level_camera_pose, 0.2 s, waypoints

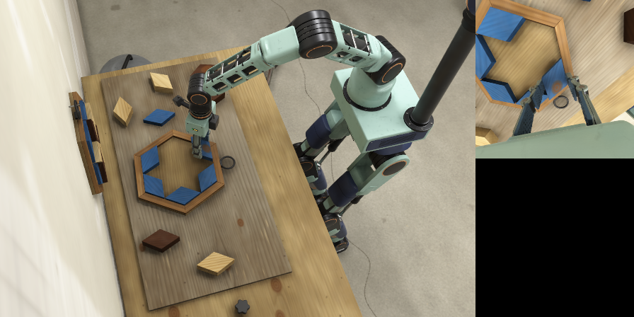R -49 1428 899, 0 100 0, 32 0 95, 54. Base. Camera 1509, 4 86 51, 100 -5 0
R488857475500600500532500595054 B500500500

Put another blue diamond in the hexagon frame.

R488858475500600499532501595044
